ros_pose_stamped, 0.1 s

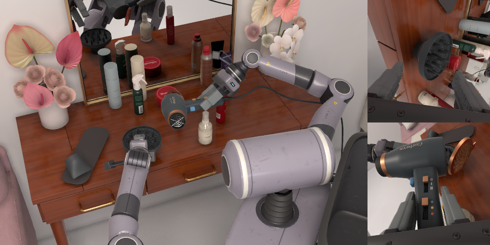R 410 -381 191, 52 66 -54, 57 -74 -36, 42. L 530 -172 112, 37 -69 -62, 29 -55 78, 86. Camera -62 767 1242, 31 -67 -68, -91 -41 -1
right_pose: {position: {x: 0.4098, y: -0.3808, z: 0.1908}, orientation: {x: -0.854, y: -0.204, z: -0.374, w: 0.300}}
right_gripper: {position: 0.0422}
left_pose: {position: {x: 0.5301, y: -0.1717, z: 0.1116}, orientation: {x: 0.874, y: 0.217, z: 0.105, w: 0.422}}
left_gripper: {position: 0.0856}

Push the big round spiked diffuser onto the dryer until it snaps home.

right_pose: {position: {x: 0.4099, y: -0.3805, z: 0.1926}, orientation: {x: -0.851, y: -0.203, z: -0.378, w: 0.303}}
right_gripper: {position: 0.0327}
left_pose: {position: {x: 0.5370, y: -0.1893, z: 0.0915}, orientation: {x: 0.874, y: 0.217, z: 0.105, w: 0.423}}
left_gripper: {position: 0.0715}
